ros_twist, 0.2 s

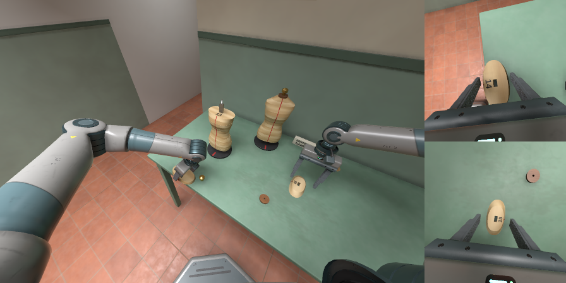R 442 -459 69, -12 8 -99, 67 74 -3, 86. L 565 107 22, 25 36 -90, 76 -65 -5, 87. Base. Camera 136 -10 666, 70 -6 -71, -9 -100 0

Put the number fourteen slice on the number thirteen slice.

right_twist: {linear: {x: 0.000, y: 0.000, z: 0.000}, angular: {x: 0.00, y: 0.00, z: 0.00}}
right_gripper: {position: 0.086}
left_twist: {linear: {x: -0.006, y: 0.004, z: -0.007}, angular: {x: -0.17, y: -0.18, z: 0.00}}
left_gripper: {position: 0.087}
cmd_vel: {linear: {x: 0.000, y: 0.000}, angular: {z: 0.00}}
